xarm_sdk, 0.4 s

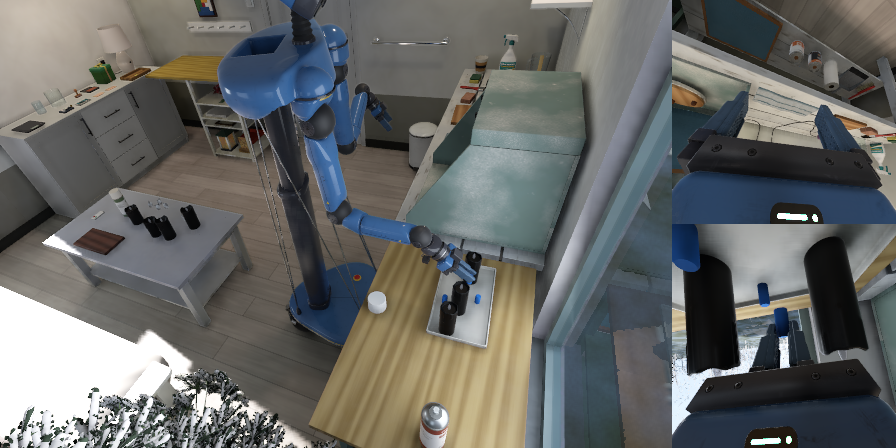R 565 -416 961, 75 -23 -62, 29 96 0, 17. L 288 541 1050, 57 0 -82, 0 100 0, 94. Base. Camera 318 -1286 1993, -16 73 -66, 99 11 -12
right.set_servo_cartesian([564.6, -416.2, 961.5, 179.8, 51.5, 162.9])
right.set_gripper_position(152)
left.set_servo_cartesian([288.0, 541.0, 1050.5, -179.9, 34.5, -179.9])
left.set_gripper_position(850)
base.move(0.0, 0.0, 0.0)

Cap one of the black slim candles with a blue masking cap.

right.set_servo_cartesian([564.6, -409.0, 1025.2, 179.8, 51.4, 147.1])
right.set_gripper_position(85)
left.set_servo_cartesian([288.0, 541.0, 1050.4, -179.8, 34.5, -179.9])
base.move(-0.1, 0.0, 0.0)
